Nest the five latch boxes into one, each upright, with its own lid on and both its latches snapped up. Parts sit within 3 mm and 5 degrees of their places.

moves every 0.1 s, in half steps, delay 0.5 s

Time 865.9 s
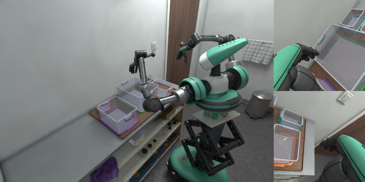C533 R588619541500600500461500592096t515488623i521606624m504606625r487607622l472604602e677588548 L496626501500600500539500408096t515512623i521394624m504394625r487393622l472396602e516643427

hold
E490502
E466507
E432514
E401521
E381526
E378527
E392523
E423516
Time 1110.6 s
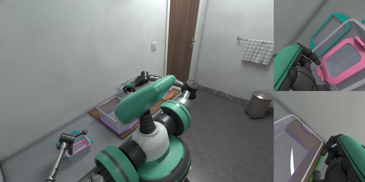C533 R477656474488599508418486556022t517521607i517573608m506543574r490541566l479540560e584639464 L381699392490599490567500426032t515485625i514421625m506456565r490458557l478459552e403666294

Lr500500502l500500502
hold
Ll500500501
hold
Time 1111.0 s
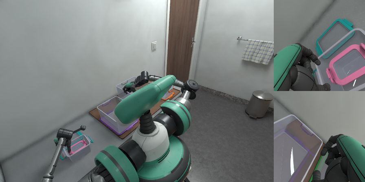C533 R477656474488599508418486556022t517521607i517573608m506543574r490541566l479540560e584639464 L381690392490599490567500426030t515484625i515422625m506457572r490460564l479462557e402664296

hold
L500494500
L500486500
L500482500
L500482500
L500482500
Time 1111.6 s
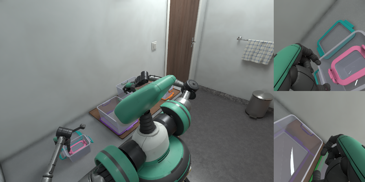C533 R477656474488599508418486556022t517521607i517573608m506543574r490541566l479540560e584639464 L381689392490599490567500426030t515484625i515422626m506457574r490460566l479461559e402664296

L500484500
hold
hold
hold
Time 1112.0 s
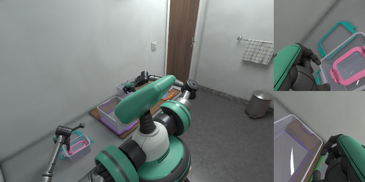C533 R477656474488599508418486556022t517521607i517573608m506543574r490541566l479540560e584639464 L381686392490599490567500426030t515484625i515422626m506457574r490460566l479461559e402664297

B500504500
B500514501
B500525501
B500528501
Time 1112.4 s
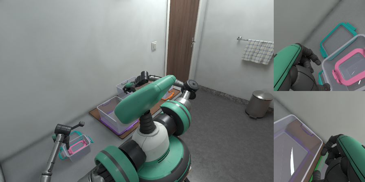C533 R477656474488599508418486556022t517521607i517573608m506543574r490541566l479540560e584639464 L381684392490599490567500426030t515484625i515422626m506457574r490460566l479461559e401664298

L493502493 B500521501
hold
hold
hold
hold
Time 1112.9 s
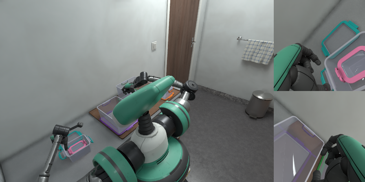C533 R473656470488599507418486556022t517521607i517573608m506543574r490541566l479540560e578639458 L377684388490599490568500426030t515484625i515422626m506457574r490460566l479461559e396664292

hold
hold
hold
hold
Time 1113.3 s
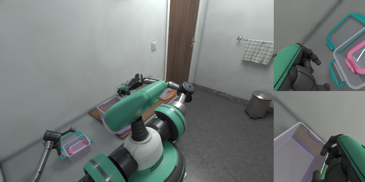C533 R470656467488599508418486556022t517521607i517573608m506543574r490541566l479540560e577639456 L374684384490599490568500426030t515484625i515422626m506457574r490460566l479461559e394664290

hold
hold
hold
Lt500502500i500497500
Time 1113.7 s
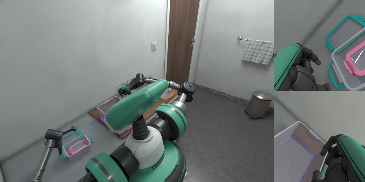C533 R469656466489599508418486556022t517521607i517573608m506543574r490541566l479540560e577639456 L373684384490599490568500426030t515484625i515422626m506457574r490460566l479461559e394664290

Lt499510501i499488501
Lt500520500i500478500
Lt500524498i500477498
Lt501519498i501484497
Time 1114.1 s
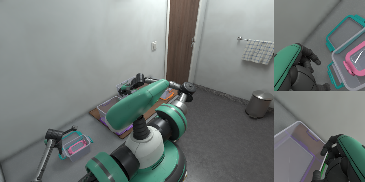C533 R470656467488599508418486556022t517521607i517573608m506543574r490541566l479540560e577639456 L374684384490599490568500426030t515484625i515422626m506457574r490460566l479461559e394664290

Lt500511498
hold
hold
hold
